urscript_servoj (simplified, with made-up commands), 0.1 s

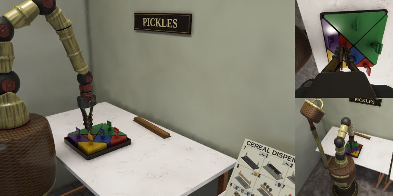R joints 15 4 47 110 1 19 -90, 413 -99 120, 0 1 -100, 96 -28 0, 5. Torso joints 332. Base. Camera -617 -1189 757, 79 53 -31, 56 -83 -1
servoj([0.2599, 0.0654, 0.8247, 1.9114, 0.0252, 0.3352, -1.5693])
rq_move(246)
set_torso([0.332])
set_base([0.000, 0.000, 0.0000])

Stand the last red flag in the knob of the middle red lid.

servoj([0.2593, 0.0751, 0.8316, 1.9052, 0.0262, 0.3238, -1.5695])
rq_move(255)
set_base([0.000, 0.000, 0.0001])
